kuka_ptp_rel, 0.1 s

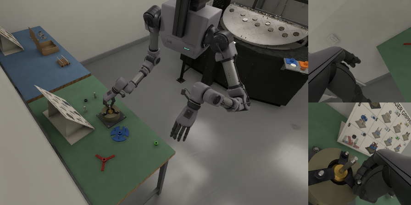R joints -15 4 87 -26 -45 45, 369 -360 85, -3 -7 -100, 87 -50 1, 10, tips 15 34 123, 22 60 125, 5 58 124, -11 40 58, -27 38 54. L joints 9 40 127 -145 92 -157, 440 270 409, 0 0 -100, -100 0 0, 96, tips 15 12 123, 26 -105 124, 5 -106 125, -16 -106 122, -40 -102 103. Torso joints 737. Base. Camera 997 478 1193, -57 -39 -72, -61 79 5

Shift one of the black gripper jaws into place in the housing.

R: PTP_REL {A1 -0.69, A2 1.03, A3 1.03, A4 2.67, A5 0.87, A6 -0.03}
R: GRIP(0.0)
L: PTP_REL {A1 -0.04, A2 -0.12, A3 0.05, A4 -0.08, A5 0.04, A6 -0.01}
